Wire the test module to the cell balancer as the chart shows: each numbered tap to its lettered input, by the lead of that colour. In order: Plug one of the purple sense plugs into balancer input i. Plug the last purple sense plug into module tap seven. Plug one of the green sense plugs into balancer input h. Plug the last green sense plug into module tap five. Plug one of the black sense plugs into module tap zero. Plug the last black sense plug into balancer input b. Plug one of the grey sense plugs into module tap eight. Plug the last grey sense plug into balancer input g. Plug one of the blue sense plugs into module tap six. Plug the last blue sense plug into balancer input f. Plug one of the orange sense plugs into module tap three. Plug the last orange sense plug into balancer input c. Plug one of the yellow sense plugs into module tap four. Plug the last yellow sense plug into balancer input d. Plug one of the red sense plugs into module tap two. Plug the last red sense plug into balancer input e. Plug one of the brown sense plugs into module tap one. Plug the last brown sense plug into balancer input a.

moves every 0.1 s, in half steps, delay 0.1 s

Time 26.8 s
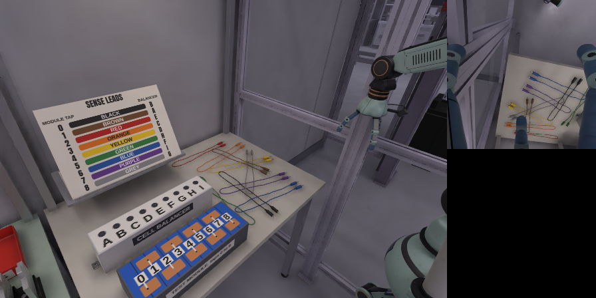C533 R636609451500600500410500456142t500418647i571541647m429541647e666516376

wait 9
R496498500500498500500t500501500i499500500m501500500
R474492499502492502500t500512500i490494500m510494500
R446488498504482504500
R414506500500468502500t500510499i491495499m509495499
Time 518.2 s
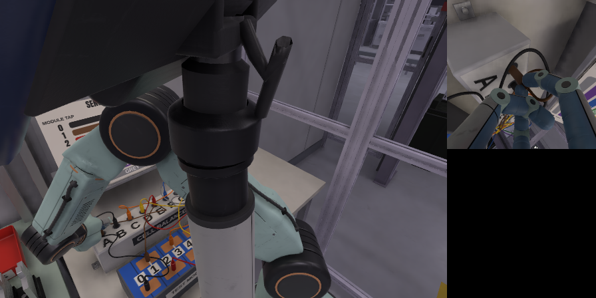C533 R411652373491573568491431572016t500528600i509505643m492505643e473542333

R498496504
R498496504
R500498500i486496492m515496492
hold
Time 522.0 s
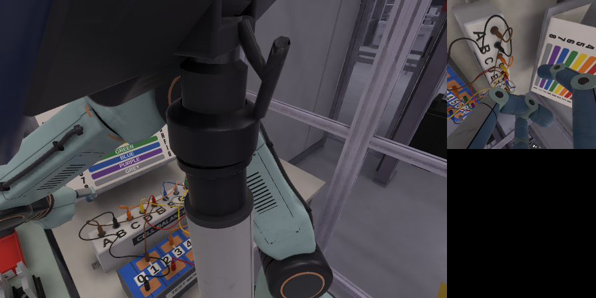C533 R413612359492573568490432572045t500528603i527516646m472516646e494527328

R498490500
hold
hold
hold
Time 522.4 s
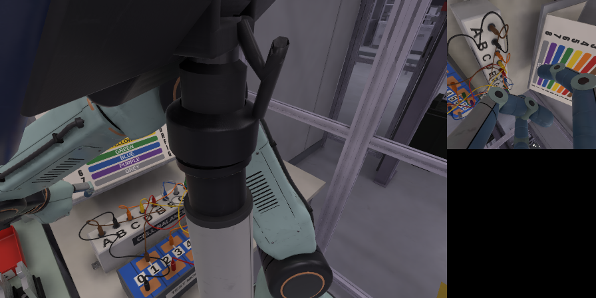C533 R413609360492573568490432572045t500528603i527516646m472516646e495526328

hold
hold
hold
hold
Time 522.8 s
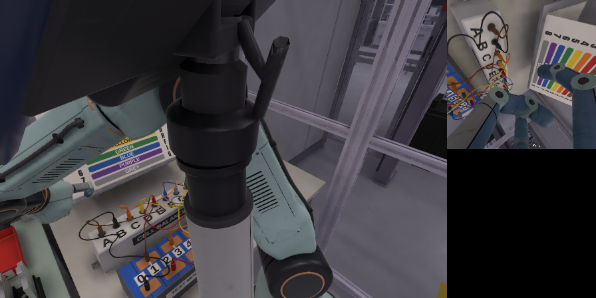C533 R413609360492573568490432572045t500528603i527516646m472516646e495526328

hold
hold
hold
hold
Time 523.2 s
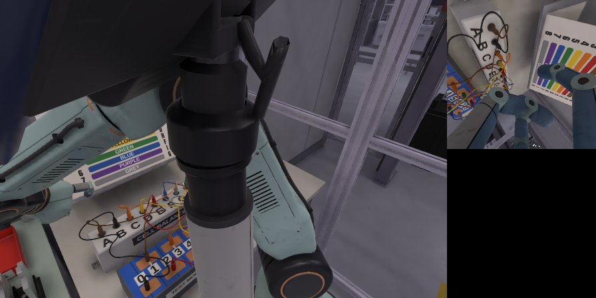C533 R413609360492573568490432572045t500528603i527516646m472516646e495526328

done
